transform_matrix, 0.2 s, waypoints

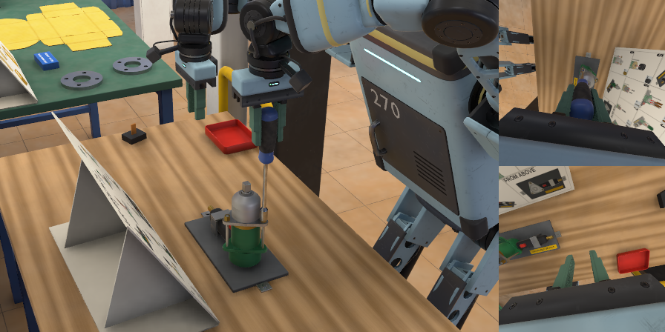R 434 -274 211, 0 0 -100, -1 -100 0, 30. L 430 36 301, -2 1 -100, 100 -8 -2, 29. Base. Camera 925 925 849, -39 -76 -51, -89 45 2
right matrix: 1.000 -0.007 -0.001 0.434 -0.007 -1.000 -0.003 -0.274 -0.001 0.003 -1.000 0.211; gripper: 0.030
left matrix: 0.082 0.996 -0.019 0.430 0.997 -0.082 0.009 0.036 0.008 -0.020 -1.000 0.301; gripper: 0.029
base: 0.000 0.000 0.000

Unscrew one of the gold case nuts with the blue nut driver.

right matrix: 1.000 -0.007 0.000 0.434 -0.007 -1.000 -0.003 -0.274 0.000 0.003 -1.000 0.211
left matrix: 0.091 0.996 -0.019 0.430 0.996 -0.090 0.009 0.037 0.008 -0.020 -1.000 0.312; gripper: 0.000
